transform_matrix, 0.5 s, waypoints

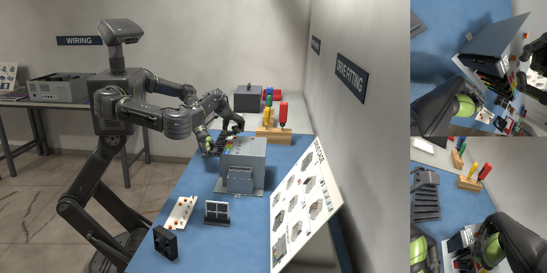R 511 -30 168, -1 1 -100, 82 58 0, 7, tips 18 31 106, 18 63 108, 7 43 74, -10 40 66, -21 39 59. L 408 -63 111, -1 -100 4, -53 4 85, 0, tips 15 -44 124, 22 -54 126, 4 -50 125, -13 -51 121, -28 -53 109. Base. Camera 457 -1319 676, -5 93 -37, 100 4 -3
right matrix: -0.579 0.816 -0.005 0.511 0.815 0.579 0.013 -0.030 0.013 0.003 -1.000 0.168; gripper: 0.007; thumb: 0.018 0.031 0.106; index: 0.018 0.063 0.108; middle: 0.007 0.043 0.074; ring: -0.010 0.040 0.066; little: -0.021 0.039 0.059
left matrix: 0.846 -0.533 -0.015 0.408 0.011 0.045 -0.999 -0.063 0.533 0.845 0.044 0.111; gripper: 0.000; thumb: 0.015 -0.044 0.124; index: 0.022 -0.054 0.126; middle: 0.004 -0.050 0.125; ring: -0.013 -0.051 0.121; little: -0.028 -0.053 0.109
base: 0.000 0.000 0.000

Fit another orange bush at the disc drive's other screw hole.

right matrix: -0.579 0.815 -0.002 0.593 0.815 0.579 0.009 -0.050 0.009 0.004 -1.000 0.158; ring: -0.010 0.041 0.066
left matrix: 0.846 -0.533 -0.014 0.408 0.011 0.043 -0.999 -0.063 0.533 0.845 0.042 0.111; thumb: 0.015 -0.048 0.123; index: 0.021 -0.052 0.125
